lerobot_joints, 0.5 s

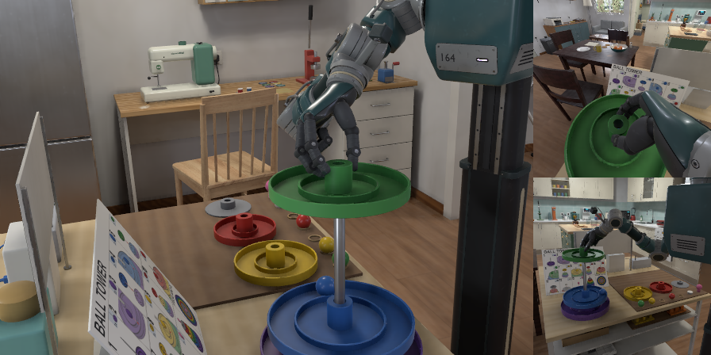R joints 46 15 -48 113 15 -91 90, 564 77 344, 22 52 -82, 93 -37 1, 33, tips 14 23 124, 23 70 125, 6 71 125, -10 43 56, -22 42 51. Torso joints 791. Base. Camera 1191 637 616, -62 -71 -33, -74 67 -5
{"j1.pos": 45.8, "j2.pos": 15.3, "j3.pos": -47.9, "j4.pos": 113.2, "j5.pos": 15.5, "j6.pos": -91.3, "j7.pos": 89.8, "grip.pos": 34, "thumb_x.pos": 14.3, "thumb_y.pos": 22.6, "thumb_z.pos": 124.3, "index_x.pos": 23.3, "index_y.pos": 70.1, "index_z.pos": 125.5, "middle_x.pos": 5.8, "middle_y.pos": 70.6, "middle_z.pos": 125.4, "ring_x.pos": -10.1, "ring_y.pos": 43.4, "ring_z.pos": 55.5, "little_x.pos": -22.1, "little_y.pos": 42.1, "little_z.pos": 50.5, "t1.pos": 791.3, "forward.pos": 0.0, "left.pos": 0.0, "turn_left.pos": 0.0}

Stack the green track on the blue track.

{"j1.pos": 38.4, "j2.pos": 17.1, "j3.pos": -50.6, "j4.pos": 110.4, "j5.pos": 9.6, "j6.pos": -82.1, "j7.pos": 90.8, "grip.pos": 19, "thumb_x.pos": 17.0, "thumb_y.pos": 49.7, "thumb_z.pos": 116.2, "index_x.pos": 21.7, "index_y.pos": 55.0, "index_z.pos": 121.3, "middle_x.pos": 5.6, "middle_y.pos": 56.7, "middle_z.pos": 120.4, "ring_x.pos": -10.2, "ring_y.pos": 43.7, "ring_z.pos": 55.4, "little_x.pos": -21.3, "little_y.pos": 41.3, "little_z.pos": 50.9, "t1.pos": 791.3, "forward.pos": 0.1, "left.pos": 0.1, "turn_left.pos": 0.0}
